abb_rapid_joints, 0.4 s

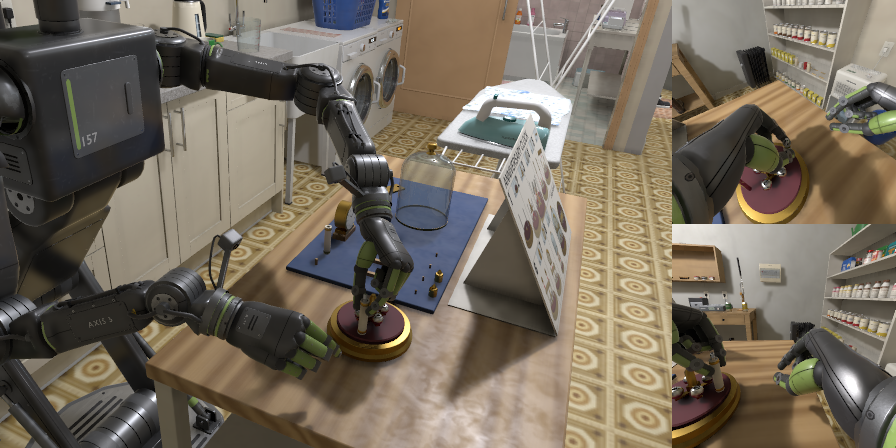R joints 13 13 -15 105 4 -38 51, 589 -129 77, 58 50 -64, 82 -36 46, 0, tips 15 37 124, 16 57 126, 6 44 75, -10 40 66, -21 39 59. L joints 83 26 -99 76 89 -27 41, 601 -16 86, -12 -52 -85, -95 32 -6, 2, tips 15 -35 124, 16 -59 125, 7 -45 65, -10 -42 58, -22 -41 52. Torso joints 437. Base. Camera 814 -677 596, -34 81 -47, 91 41 6
T_ROB_R: MoveAbsJ [12.6,13.0,-14.8,105.4,4.4,-38.3,51.2], vmax, fine, tool0;
T_ROB_R: g_MoveTo 0.0;
T_ROB_R: Set_thumb [15.0,36.8,124.4];
T_ROB_R: Set_index [16.1,56.5,125.6];
T_ROB_R: Set_middle [6.1,43.6,74.8];
T_ROB_R: Set_ring [-9.8,40.1,66.4];
T_ROB_R: Set_little [-21.3,39.3,59.3];
T_ROB_L: MoveAbsJ [82.9,25.6,-98.7,75.5,88.6,-26.8,41.0], vmax, fine, tool0;
T_ROB_L: g_MoveTo 1.7;
T_ROB_L: Set_thumb [15.3,-35.1,124.2];
T_ROB_L: Set_index [16.1,-58.7,125.2];
T_ROB_L: Set_middle [6.9,-44.8,64.8];
T_ROB_L: Set_ring [-9.9,-41.9,57.5];
T_ROB_L: Set_little [-21.6,-41.1,51.9];
Set_torso [436.8];
Set_base [0.0,0.0,0.0];

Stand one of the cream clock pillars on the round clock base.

T_ROB_R: g_MoveTo 0.4;
T_ROB_R: Set_thumb [14.9,36.9,124.4];
T_ROB_R: Set_index [15.8,56.7,125.7];
T_ROB_R: Set_middle [6.1,43.7,74.9];
T_ROB_R: Set_ring [-9.8,40.9,66.0];
T_ROB_R: Set_little [-21.1,39.3,59.3];
T_ROB_L: MoveAbsJ [82.9,25.6,-98.7,75.5,88.7,-26.9,41.0], vmax, fine, tool0;
T_ROB_L: g_MoveTo 4.8;
T_ROB_L: Set_thumb [15.3,-32.2,124.3];
T_ROB_L: Set_index [16.0,-61.5,125.2];
T_ROB_L: Set_middle [6.9,-44.8,65.0];
T_ROB_L: Set_ring [-10.1,-42.1,57.2];
T_ROB_L: Set_little [-21.2,-41.1,52.0];
Set_base [-0.1,0.0,0.0];
